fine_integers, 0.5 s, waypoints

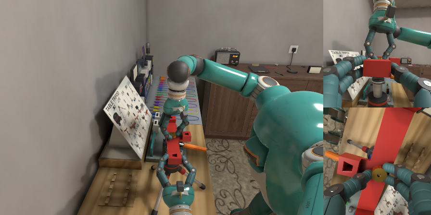R 454 -1 292, 3 2 -100, 90 43 3, 16, tips 0 -15 145, 12 18 147, -12 18 146. L 446 126 279, 13 -94 33, -99 -14 -2, 35, tips 0 27 145, 12 -26 146, -12 -25 146. Base. Camera 453 655 747, 6 -88 -47, -100 -8 1
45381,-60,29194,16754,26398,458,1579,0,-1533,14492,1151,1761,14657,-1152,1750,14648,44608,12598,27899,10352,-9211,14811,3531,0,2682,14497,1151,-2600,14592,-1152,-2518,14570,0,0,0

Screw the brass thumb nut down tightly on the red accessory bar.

45355,194,29205,25203,18708,553,46,0,979,13199,1151,-345,13840,-1151,-371,13826,44623,12602,27897,10366,-9208,14825,2072,0,-690,13061,1151,334,13422,-1151,410,13316,1,-7,0
